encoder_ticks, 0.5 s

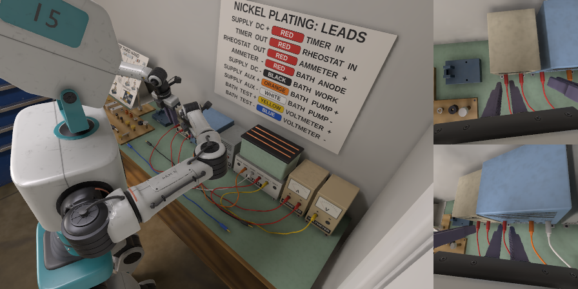R joints 94 -7 -98 72 -94 49 -105, 497 242 88, 25 52 -82, 20 -85 -49, 17. L joints 114 71 -113 117 -98 80 -113, 457 362 93, 27 10 -96, 37 -93 0, 19. Torso joints 338. Base. Camera 99 -598 778, 42 66 -63, 87 -49 7
3117,1964,937,2865,978,2610,855,17,3348,2861,768,3380,931,2963,766,19,338,0,0,2048

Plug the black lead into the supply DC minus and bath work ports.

3225,2080,895,3042,962,2721,1133,17,3365,2843,784,3436,925,3065,1048,16,338,0,0,2048
